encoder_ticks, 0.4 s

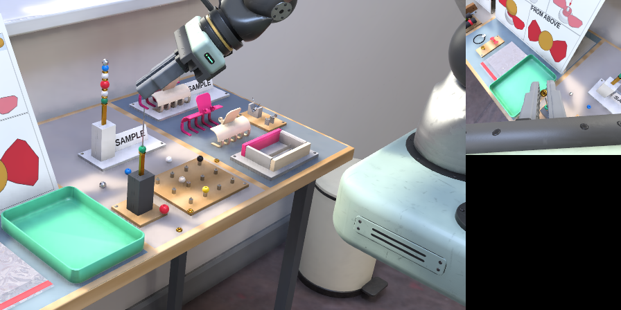R joints -51 20 -26 142 -42 -36 -153, 429 271 223, 49 57 -66, 76 -65 0, 9. Torso joints 546. Camera -262 952 647, 53 -70 -48, -75 -65 11
1468,2275,1754,3658,1573,1641,306,9,546

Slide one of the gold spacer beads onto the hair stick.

1469,2312,1752,3661,1599,1605,285,8,546
